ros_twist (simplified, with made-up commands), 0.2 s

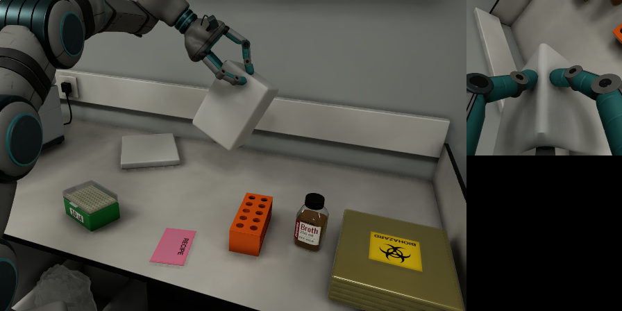R 460 -600 340, -40 -65 -65, 24 61 -76, 22, tips 0 -19 177, 17 9 178, -19 14 179. Camera -427 -146 569, 82 -40 -42, -43 -90 3

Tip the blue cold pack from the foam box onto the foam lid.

twist: {linear: {x: 0.170, y: 0.061, z: 0.001}, angular: {x: -0.47, y: 0.46, z: 0.30}}
gripper: {position: 0.006}
thumb: {thumb_x: 0.000, thumb_y: 0.000, thumb_z: 0.000}
index: {index_x: 0.001, index_y: 0.007, index_z: -0.001}
middle: {middle_x: 0.000, middle_y: -0.005, middle_z: -0.005}
